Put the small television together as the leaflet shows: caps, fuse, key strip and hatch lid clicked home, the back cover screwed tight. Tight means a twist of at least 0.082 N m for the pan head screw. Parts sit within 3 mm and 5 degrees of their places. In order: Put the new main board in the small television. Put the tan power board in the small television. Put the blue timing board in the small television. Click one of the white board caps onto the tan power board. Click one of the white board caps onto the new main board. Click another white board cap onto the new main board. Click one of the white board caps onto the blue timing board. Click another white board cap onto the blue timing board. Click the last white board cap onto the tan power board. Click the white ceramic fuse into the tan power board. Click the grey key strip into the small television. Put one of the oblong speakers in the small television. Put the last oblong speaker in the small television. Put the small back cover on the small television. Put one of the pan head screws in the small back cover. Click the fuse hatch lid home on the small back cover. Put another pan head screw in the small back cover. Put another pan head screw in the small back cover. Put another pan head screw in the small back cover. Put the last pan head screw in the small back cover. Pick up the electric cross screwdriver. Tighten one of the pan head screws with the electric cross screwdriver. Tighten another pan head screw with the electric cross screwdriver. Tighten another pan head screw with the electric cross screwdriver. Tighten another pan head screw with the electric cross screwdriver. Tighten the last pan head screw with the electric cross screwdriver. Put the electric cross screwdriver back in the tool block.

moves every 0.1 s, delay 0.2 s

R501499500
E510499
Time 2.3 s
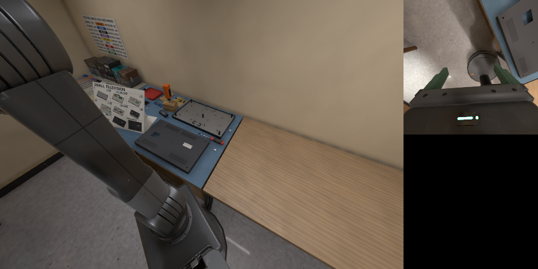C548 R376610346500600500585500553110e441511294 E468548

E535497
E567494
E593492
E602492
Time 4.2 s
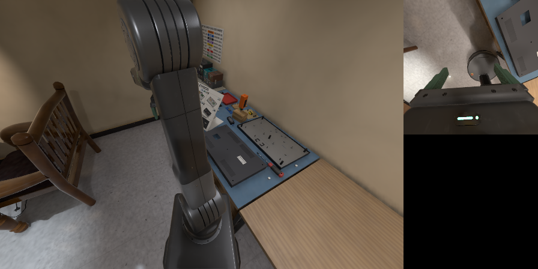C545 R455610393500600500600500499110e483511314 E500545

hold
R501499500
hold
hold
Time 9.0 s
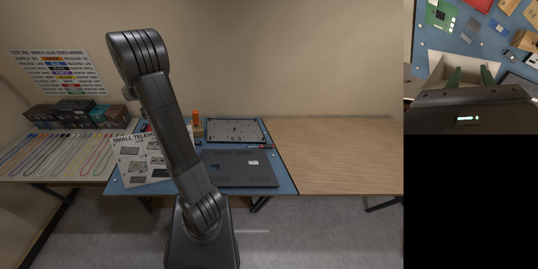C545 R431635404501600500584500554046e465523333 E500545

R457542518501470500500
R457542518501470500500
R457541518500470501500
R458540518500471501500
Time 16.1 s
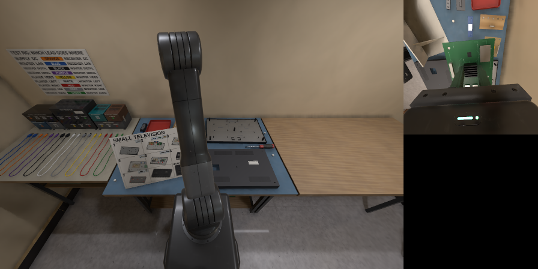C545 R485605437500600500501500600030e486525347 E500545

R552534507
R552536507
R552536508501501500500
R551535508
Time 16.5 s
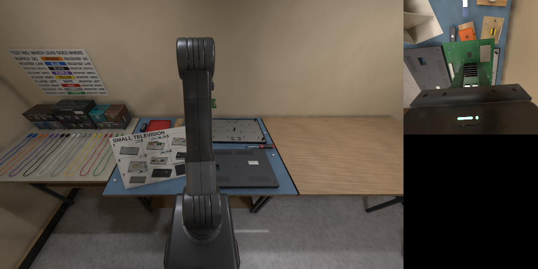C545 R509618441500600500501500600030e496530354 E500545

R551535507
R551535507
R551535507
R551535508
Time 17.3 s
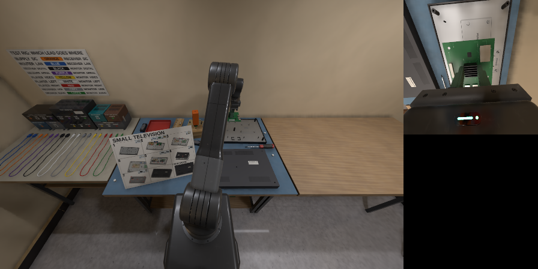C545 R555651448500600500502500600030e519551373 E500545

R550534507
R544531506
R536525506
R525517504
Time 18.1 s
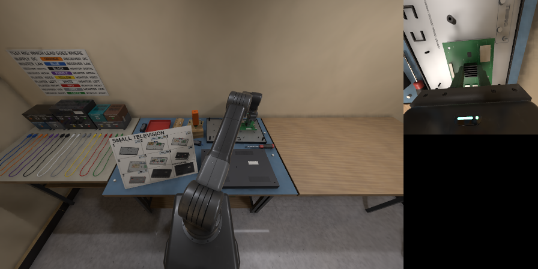C545 R591677453500600500503500600030e541584382 E500545

hold
hold
R498498500
R497498499
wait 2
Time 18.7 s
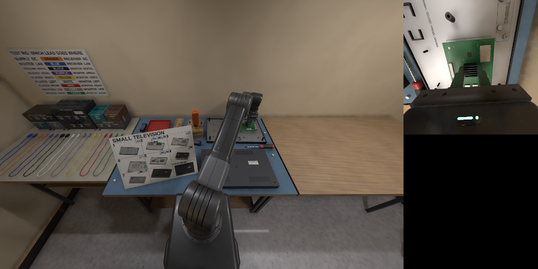C545 R591677453500600501503499600030e541584382 E500545

hold
R498502500
R497506500
R498508499
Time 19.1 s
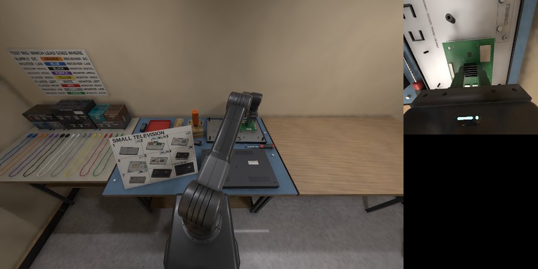C545 R591677453500600501503499600030e541584382 E500545

R499508499
R499508499
R499506499
R499502499
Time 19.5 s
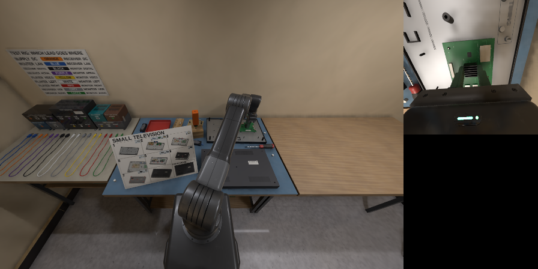C545 R590681453500600500503500600030e541586383 E500545

R499500499500499500500
hold
hold
R499500499500500500514
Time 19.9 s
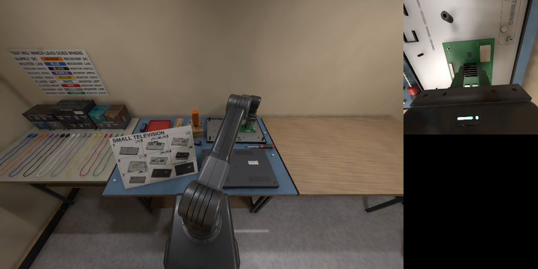C545 R590682453500600500503500600030e541587384 E500545

R499500499500500500512
hold
hold
hold
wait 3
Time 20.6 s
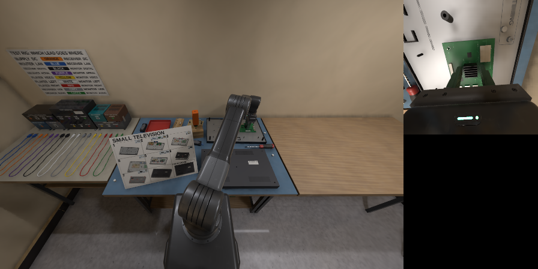C545 R590682453500600500503500600042e541587383 E500545

R499493499
R498486499500500500505
R495477500
R489473501500501500500
R471479504
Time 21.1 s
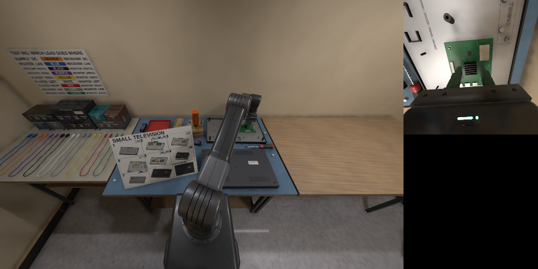C545 R590678453500600500503500600042e540585383 E500545

R454489507500502500500
R444495509500503499497
R441498509500503500500
R440499509500502500500
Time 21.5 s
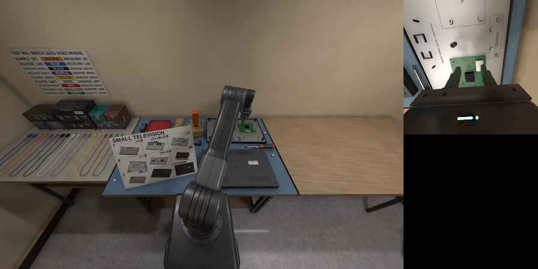C545 R572671457500600500506500600047e529574383 E500545

R441499509500502500507
R440499509500503500500
R440499510500503500500
R440499509500502501500
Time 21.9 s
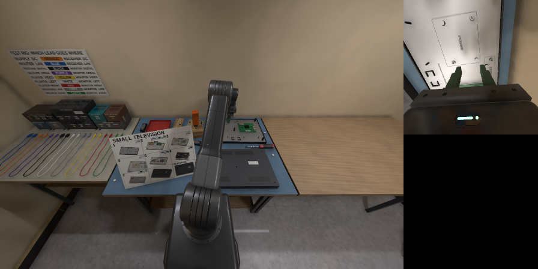C545 R549671461501600500509500600044e519570384 E500545

R441499509500502501500
R441499510500503500500
R441500510500503500500
R442502509500502500500
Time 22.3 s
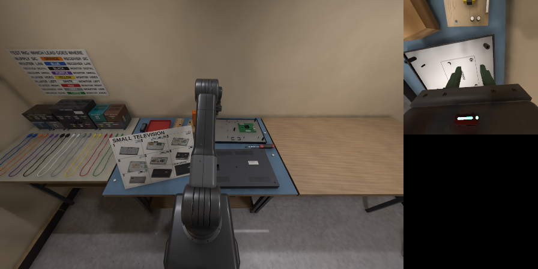C545 R519671467501600500514500599044e500570386 E500545

R444505508500502501500
R451508508500502501500
R462510506500502500500
R475508503
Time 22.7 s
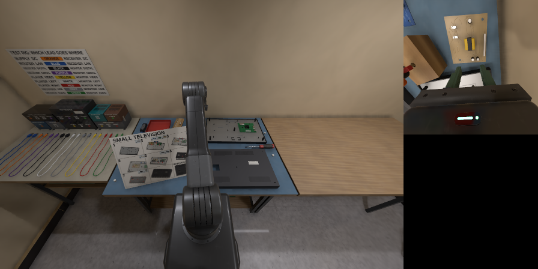C545 R498673471500600500517500599044e490573387 E500545

R485506501500501501500
R494502501
R499500500
hold
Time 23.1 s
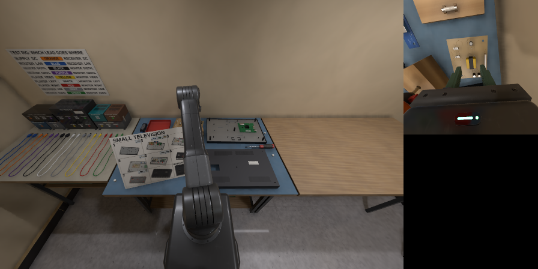C545 R487677473500600499519501598044e483578389 E500545

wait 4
R501500499
hold
R501499499
hold
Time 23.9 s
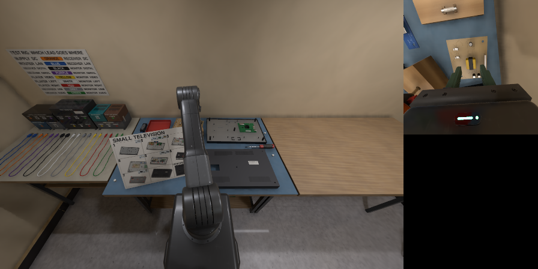C545 R488677473500600499519501598044e483578389 E500545

hold
R501503499
R501507499
R501514499
R500518499
R500518499
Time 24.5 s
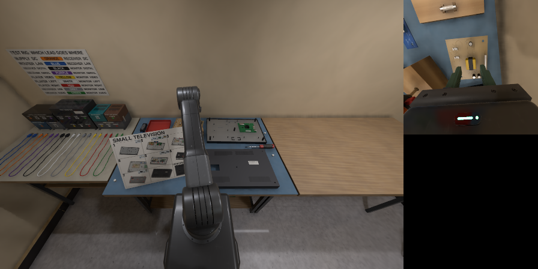C545 R488678473500600499519501598044e484579389 E500545

R500515499501500499500
R501510499
R500504498
R501501499
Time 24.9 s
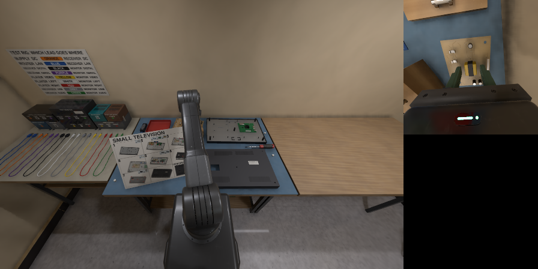C545 R488686473500600500519500598044e483584391 E500545

hold
hold
R500499499500500501460
R500499499500500501460
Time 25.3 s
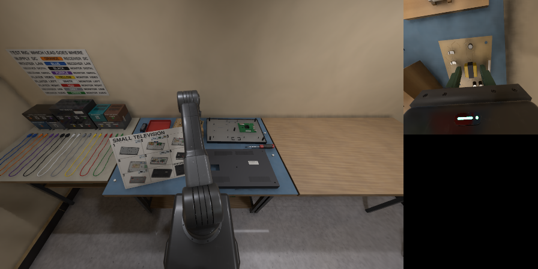C545 R488688473501600500519500598044e483585391 E500545

R500499499500500500460
R500499499500500500460
hold
hold
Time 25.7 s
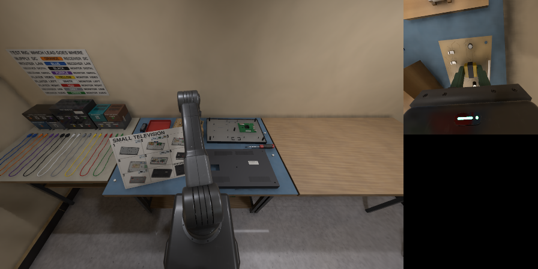C545 R488688473500600500519500598028e483585391 E500545

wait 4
R500496499
R500491499
R500484499
R500479499
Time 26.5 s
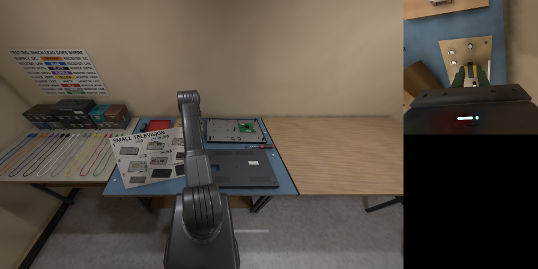C545 R488687473500600500519500598028e483584391 E500545

R500481499
R501488499
R501494499
R500497499
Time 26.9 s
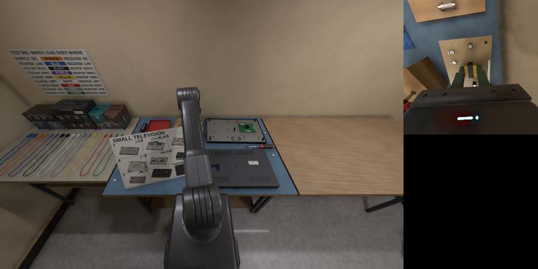C545 R488680473500600500519500598028e483580389 E500545

hold
hold
R505494498
R511488497
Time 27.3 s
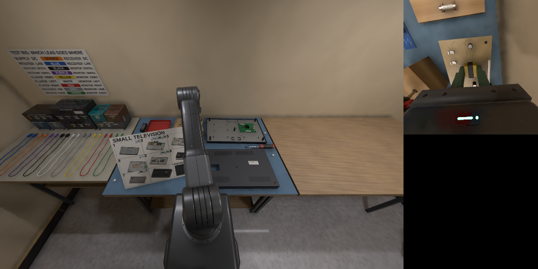C545 R488679473500600500519500598028e483579389 E500545

R519480496
R525475495
R530474493500499500500
R533478491500498500500
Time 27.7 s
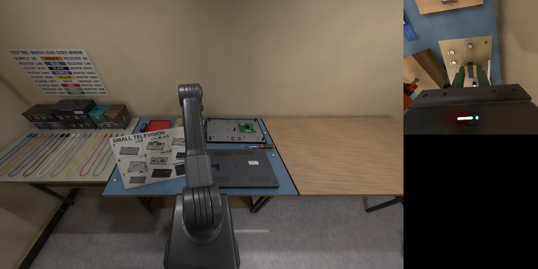C545 R496672471500600500519500598028e488573387 E500545

R543486487500497499500
R551495483500495499500
R555508480500494500500
R555518480500494500500
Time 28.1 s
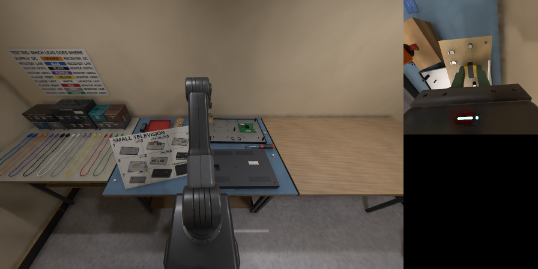C545 R511666467501600500515500599028e495567385 E500545

R549520483500495500500
R540518486500495500500
R527513489
R516508493500498499500
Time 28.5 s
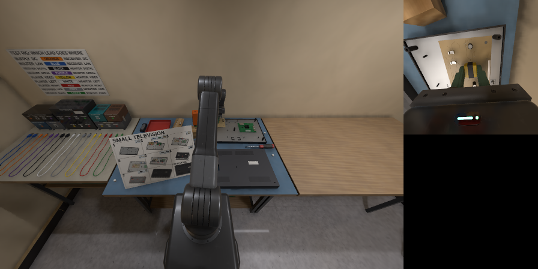C545 R533673459500600500506500600028e507565384 E500545

R507502496
hold
hold
R499499500
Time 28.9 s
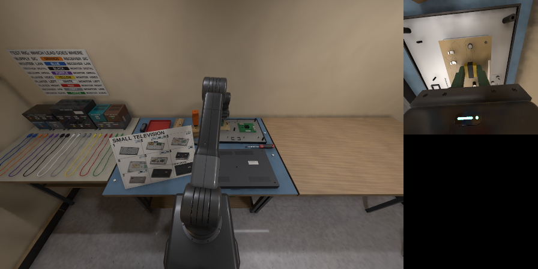C545 R540677456500600500503500600028e512567384 E500545

R499500500
R499503499
R499506499
R499508499
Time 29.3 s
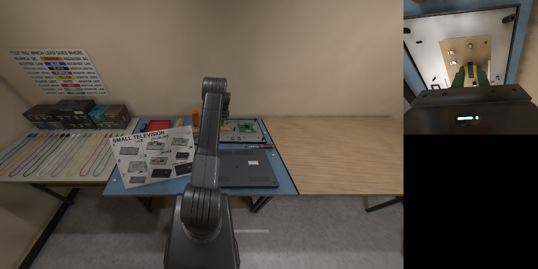C545 R540677457501600500503500600028e512567384 E500545

R499508499
R499507499
R500506499
R500503499
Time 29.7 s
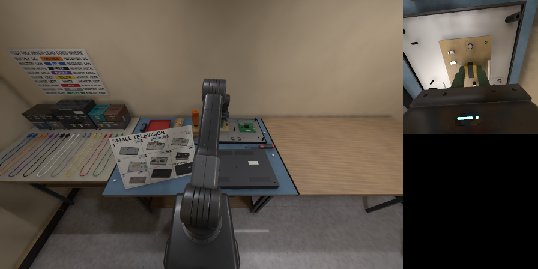C545 R539681457501600500503500600028e512570385 E500545

hold
hold
R499501499500500501515
R499501499500500501512
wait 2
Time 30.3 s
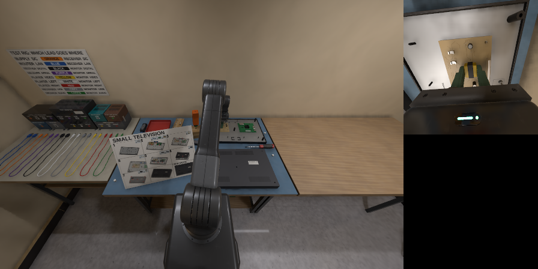C545 R540682457500600500503500600028e512570386 E500545

hold
R500498499
hold
hold
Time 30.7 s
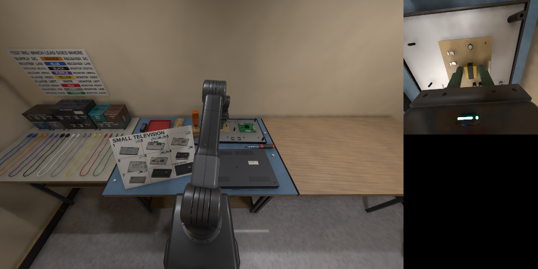C545 R539683456500600500503500600040e512571386 E500545

hold
hold
hold
R499499499
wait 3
R499493499
R499485499500500500503
R497474499
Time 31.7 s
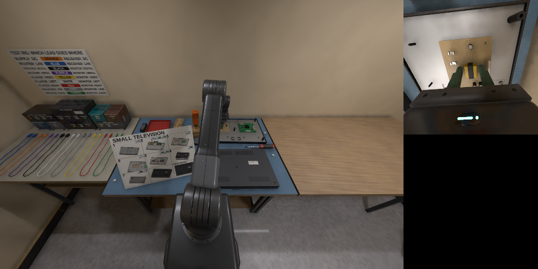C545 R539682456500600500503500600040e512570385 E500545

R493466498500500499500
R481465496
R469471495500501498497
R463480503
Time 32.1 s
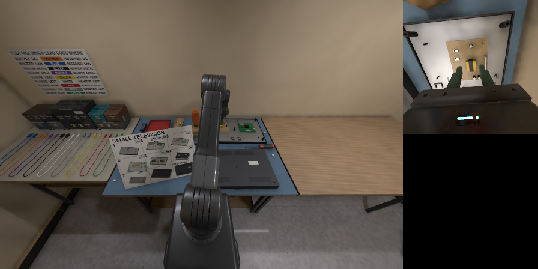C545 R537670456500600500503500600043e511564382 E500545

R460488511500501498500
R459495518500501498500
R459499521500501498500
R460500521
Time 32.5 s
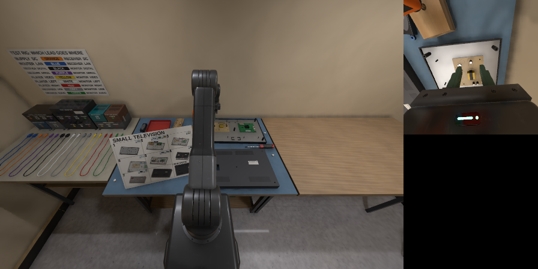C545 R520663459503600500505500600038e501558380 E500545

R460499519500501499500
R458499513500501498500
R456499507500501498500
R456499498500501498500
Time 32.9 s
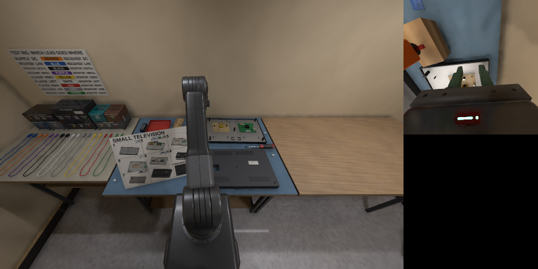C545 R502663469506600500506500600038e491566384 E500545

R458499490500501498500
R461499480500501498500
R464499473500501498500
R466499469500500498500
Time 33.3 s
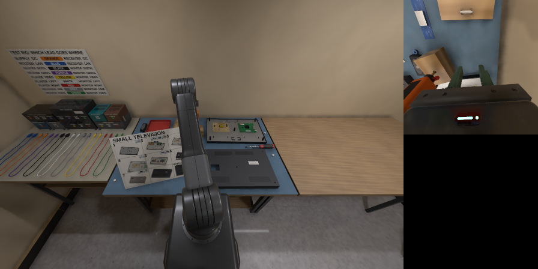C545 R483663467510600499508500600038e480567383 E500545

R468499467500500498500
R469499466500501499500
R470501466500501499500
R471507468500501498500
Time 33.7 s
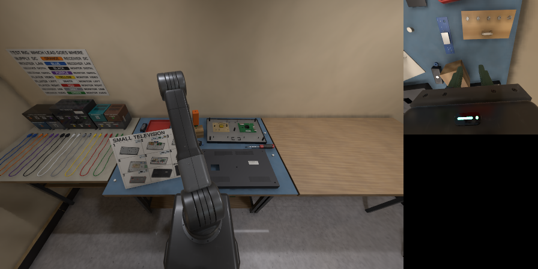C545 R468663454513599499509500600038e471558376 E500545

R474514471499501498500
R482522479499501498500
R491526488
R497523494500500499500
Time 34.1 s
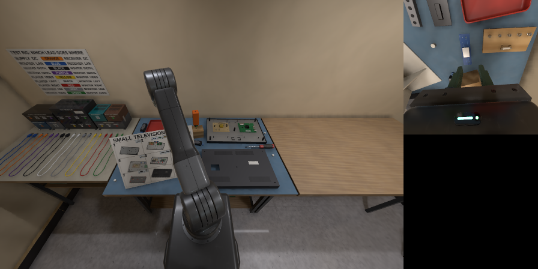C545 R456668441516599499510500599038e462554370 E500545

R500514498
R501506499
R501501499
hold
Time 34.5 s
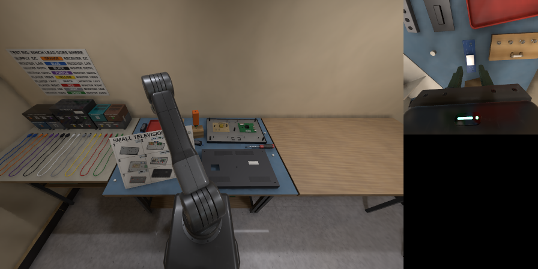C545 R454676439518598498510500599038e459558371 E500545

hold
hold
hold
R501499500
R502499500
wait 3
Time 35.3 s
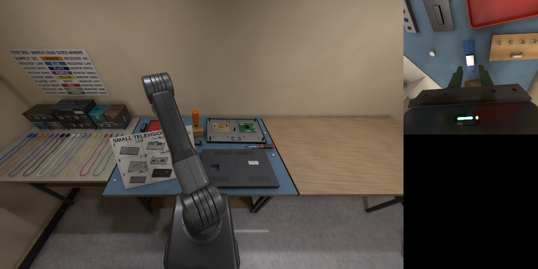C545 R454677439517598498510500599038e459558371 E500545

R501502499500501500500
R502507499
R502514499
R501519499
R501519499
